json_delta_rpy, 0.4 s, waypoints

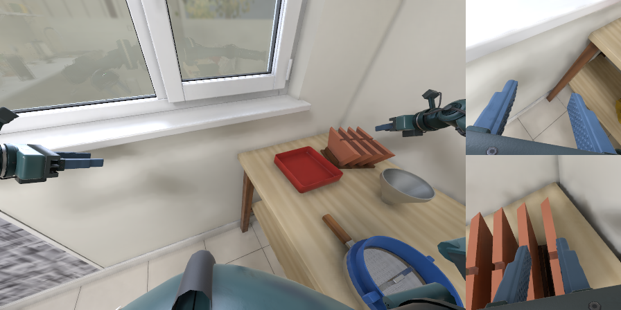R 543 -701 183, 75 -11 -65, -14 -99 1, 29. L 477 301 228, 60 -53 -59, -61 -79 9, 56. Base. Head -10 40. Camera 113 -15 499, 75 -13 -64, -17 -99 0

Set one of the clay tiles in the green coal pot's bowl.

{"right": {"position": {"x": 10.4, "y": -12.1, "z": -46.5}, "rotation": {"roll": -0.1, "pitch": -0.5, "yaw": -0.5}}, "base": {"forward": -0.2, "left": 0.0, "turn_left": 0.0}}
